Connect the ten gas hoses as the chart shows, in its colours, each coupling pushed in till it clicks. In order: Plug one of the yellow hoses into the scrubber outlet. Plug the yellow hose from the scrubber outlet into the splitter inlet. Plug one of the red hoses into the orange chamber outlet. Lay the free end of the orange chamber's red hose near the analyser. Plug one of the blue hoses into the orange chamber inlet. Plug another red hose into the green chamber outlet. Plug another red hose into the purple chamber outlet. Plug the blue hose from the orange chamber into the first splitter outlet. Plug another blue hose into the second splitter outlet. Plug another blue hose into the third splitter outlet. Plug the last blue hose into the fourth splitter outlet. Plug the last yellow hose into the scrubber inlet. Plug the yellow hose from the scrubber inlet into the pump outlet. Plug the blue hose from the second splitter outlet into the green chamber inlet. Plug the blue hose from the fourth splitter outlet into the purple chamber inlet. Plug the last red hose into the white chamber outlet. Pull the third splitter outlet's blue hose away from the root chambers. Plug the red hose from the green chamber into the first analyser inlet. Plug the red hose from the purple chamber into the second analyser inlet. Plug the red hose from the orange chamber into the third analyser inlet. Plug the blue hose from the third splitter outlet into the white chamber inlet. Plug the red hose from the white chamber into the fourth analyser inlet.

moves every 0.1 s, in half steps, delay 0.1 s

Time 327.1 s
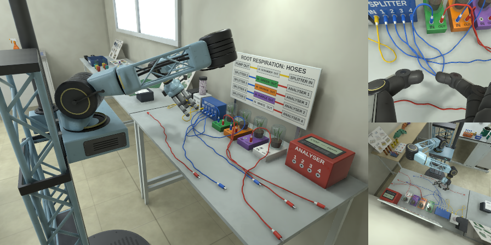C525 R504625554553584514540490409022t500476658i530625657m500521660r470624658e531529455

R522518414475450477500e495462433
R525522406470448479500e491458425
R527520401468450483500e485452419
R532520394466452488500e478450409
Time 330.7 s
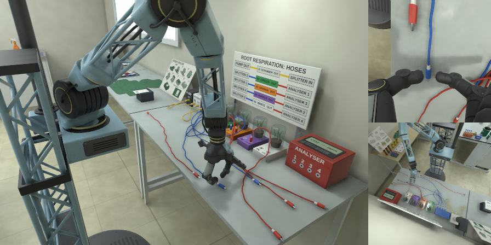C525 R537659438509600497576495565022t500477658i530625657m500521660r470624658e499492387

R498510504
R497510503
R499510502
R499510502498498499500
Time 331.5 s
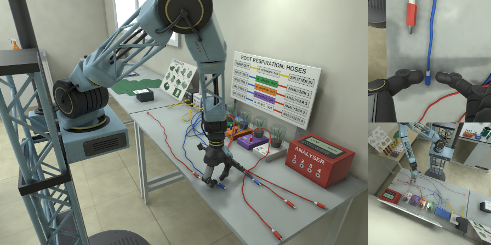C525 R537663439510599496575495566022t500477658i530625657m500521660r470624658e503495388

R500506500
R498506499
R498506499
R499506502
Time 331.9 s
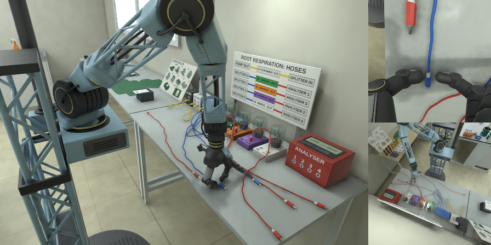C525 R537664438510599496575495566022t500477658i530625657m500521660r470624658e503496388

R499506502
R500506500
R501504498
R500500500
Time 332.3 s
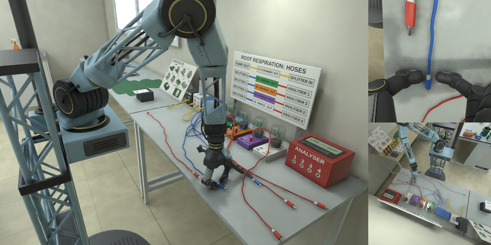C525 R537666438510599496575495566022t500477658i530625657m500521660r470624658e504497388

hold
Rt500499500
hold
hold
Rt500499501
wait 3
Rt500504500m500496500
Rt500505500m500495500
Rm500495500
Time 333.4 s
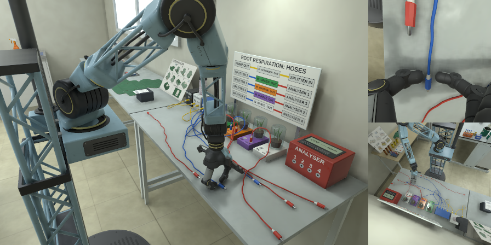C525 R537665439510599496575495566017t500478658i530625657m500519660r470624658e504497388

Rt500504500m500495500
Rt500503500m500495500
Rt500503500m500495500
Rt500504500m500495500
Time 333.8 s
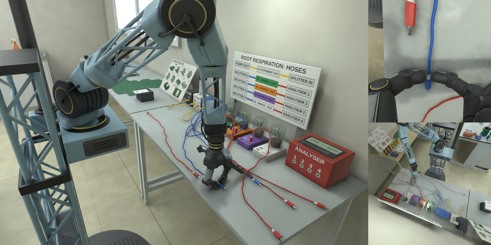C525 R537666439510599496575495566008t500482658i530625657m500513660r470624658e504497388

Rt500504500m500495500
Rt500504500m500495500
Rt500501499i500499501m500496498
Rt500503498i500496504m500494497r500498501
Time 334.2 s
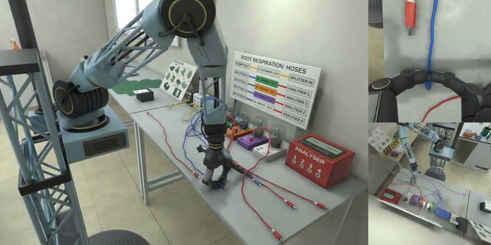C525 R537665439510599496575495566002t500485658i530625657m500510661r470624658e504497388

R500500500i500494505r500497502
R500498500i500494505r500497502
R500494500i500497502
R500488500i500497502r500503497
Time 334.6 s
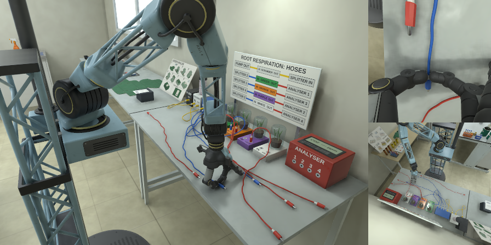C525 R537665439510599496575495566001t500485658i530618662m500509660r470615665e504497388

R500484500
R500476500
R500466500
R500468500
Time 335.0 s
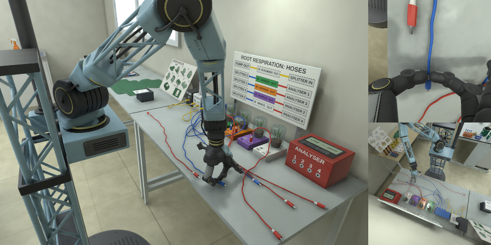C525 R537660439510599496575495566001t500485658i530616663m500509660r470614666e501492389

hold
hold
hold
hold
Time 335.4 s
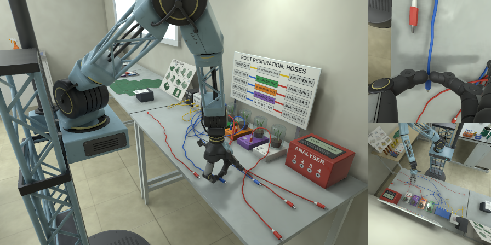C525 R537658439510599496575495566001t500485658i530616663m500509660r470614666e499491389

R500492515490502492500
R501486530479504483500e522482574
R498480547474506474500e529494572
R498478549474508468500e535508568
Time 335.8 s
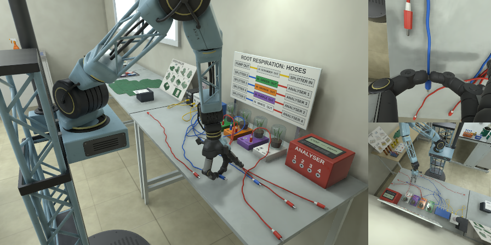C525 R537656444520597484576495564001t500485658i530616663m500509660r470614666e503489399

R499478551476508462500e539514579
R499476560481508458500e543520586
R499472566489510452500e545530587
R500468569498510447500e547538586
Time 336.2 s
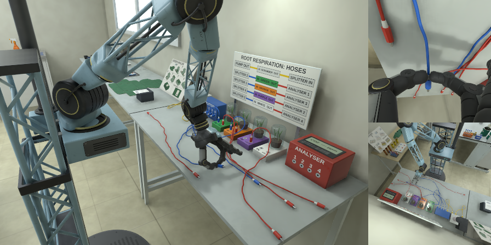C525 R538650455545584471577480560001t500485658i530616663m500509660r470614666e511492415

R500468574509508441500e550550579
R500464580522506440500e547558566
R499464577536506443500e544558546
R500464574546504452500e537558526
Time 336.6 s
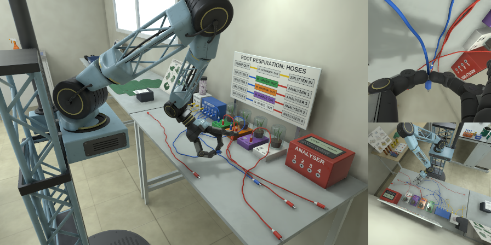C525 R539642471573564478565442549001t500485658i530616664m500509660r470614666e520503428

R504468571553502459500e533556505
R508470566557504465500e530556490
R513474559561504473500e526556474
R517476554565504479500e521556459
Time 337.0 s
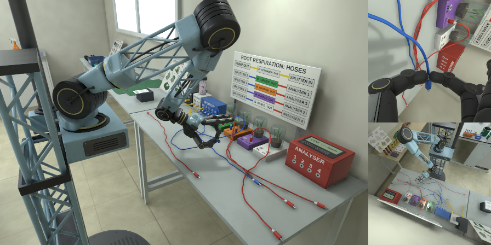C525 R541635485587549498549415517001t500485658i530616664m500509660r470614666e525513426

R521476549566504481500e520556450
R525480545566504486500e516562444
R530482544567504488500e515564441
R531484541568504491500e513570436
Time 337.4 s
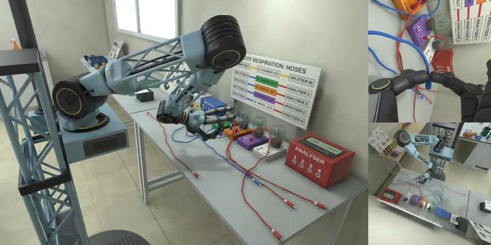C525 R546631496592537514540412473001t500485658i530616664m500509660r470614666e529525415

R534484538568504493500e510574433
R538486535569502495500
R538488533568500497500
R537490532568498497500
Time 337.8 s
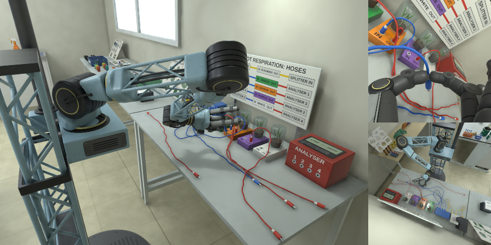C525 R554627504593525526536435434001t500485658i530616664m500509660r470614666e530541402

R536490534569498500500
R538492535568496502500e491600442
R539496531568494502500
R542504530562492501500
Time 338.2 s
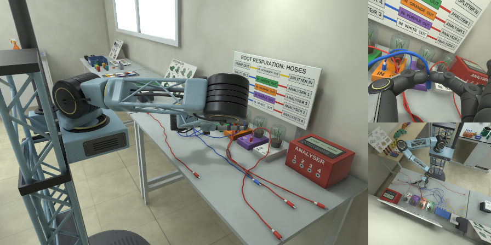C525 R562625511593511536538474411001t500485658i530616664m500509660r470614666e529560391

R547518532543494500500
R551530534524496499500
R552542532
R550548525
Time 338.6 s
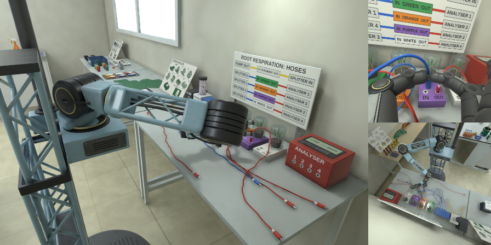C525 R573631518592503540540493409001t500485658i530616664m500509660r470614666e529573391

R550550520
R549544522
R547534521
R538522518
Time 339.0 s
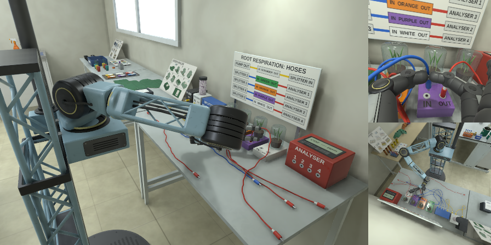C525 R583640522592503540540493409001t500485658i530616664m500509660r470614666e531578396

R520510508
hold
hold
hold
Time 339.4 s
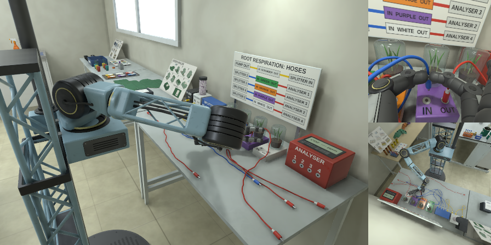C525 R586641523592503540540493409001t500485658i530616664m500509660r470614666e531579397

hold
R496502500
R494504500e498508495
R492506499
R490506498
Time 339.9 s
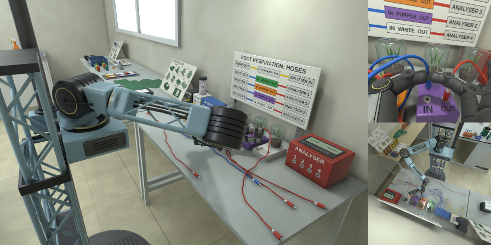C525 R585642523592503540540493409001t500485658i530616664m500509660r470614666e531580397

R490506498
R490506498
R491504496
R492506499
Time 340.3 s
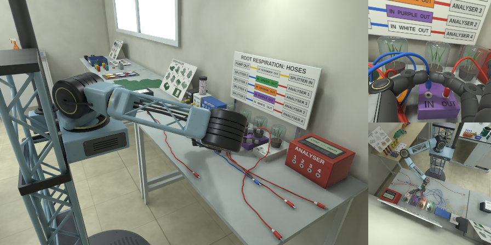C525 R583643523592503540540493409001t500485658i530616664m500509660r470614666e530581397

R494506500
R494508500
R498508499
R504508502
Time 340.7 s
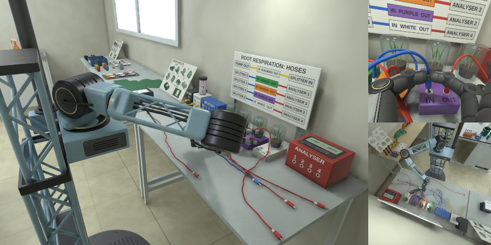C525 R581644523592503540540493409001t500485658i530616664m500509660r470614666e530582397

R507508503
R507508503
R506506502
R504504502
